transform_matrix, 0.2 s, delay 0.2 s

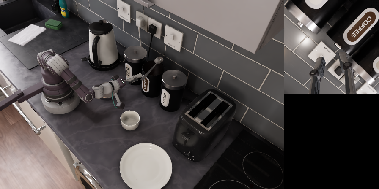R 257 244 1089, 5 97 -22, -51 -16 -84, 25. Camera 779 -236 1780, -47 47 -75, 68 73 2
matrix: 0.857 -0.513 0.053 0.257 -0.155 -0.160 0.975 0.244 -0.491 -0.844 -0.217 1.089; gripper: 0.025

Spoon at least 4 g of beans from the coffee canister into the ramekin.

matrix: 0.979 -0.095 0.181 0.255 -0.185 -0.028 0.982 0.237 -0.089 -0.995 -0.045 1.067
